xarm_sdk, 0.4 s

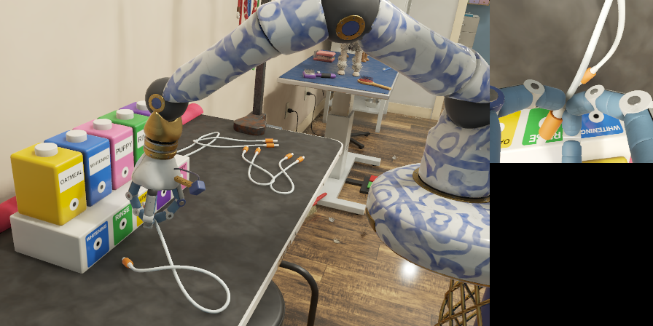R 647 15 101, 13 -1 -99, 87 49 11, 2, tips 0 -15 132, 2 2 132, -7 5 132. Base. Camera 526 802 582, -6 -91 -40, -100 4 7
arm.set_servo_cartesian([646.6, 14.5, 100.5, 173.6, 4.0, 118.9])
arm.set_gripper_position(9)
arm.move_thumb(0.0, -14.6, 131.8)
arm.move_index(2.2, 2.2, 132.5)
arm.move_middle(-7.2, 4.7, 132.0)
base.move(0.0, 0.0, 0.0)

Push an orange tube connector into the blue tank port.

arm.set_servo_cartesian([678.7, -43.7, 130.5, 177.6, 4.9, 143.8])
arm.set_gripper_position(143)
arm.move_thumb(0.0, 8.4, 113.8)
arm.move_index(-25.8, -14.8, 97.5)
arm.move_middle(19.9, -11.2, 101.1)
